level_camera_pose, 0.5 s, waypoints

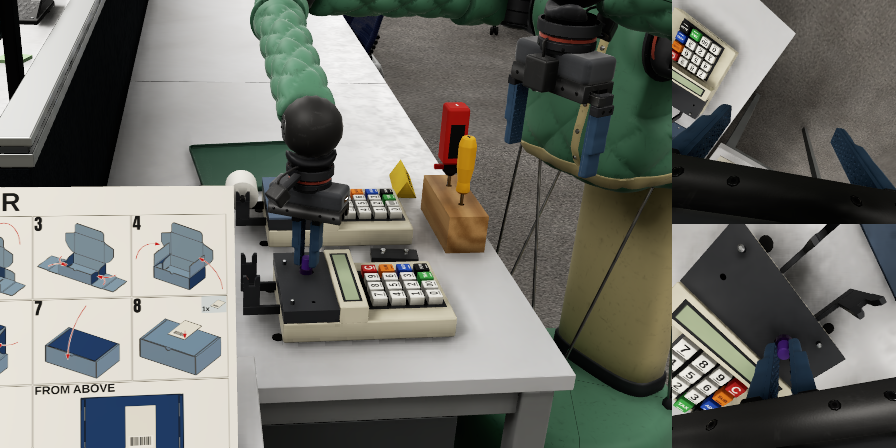R -12 629 1208, 0 100 1, -95 0 30, 13. L 268 357 986, 0 100 0, 55 0 -84, 110. Base. Camera 711, 2 43 90, 100 -5 0
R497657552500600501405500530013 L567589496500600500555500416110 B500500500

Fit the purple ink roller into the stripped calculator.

R497660552500600500405500530000
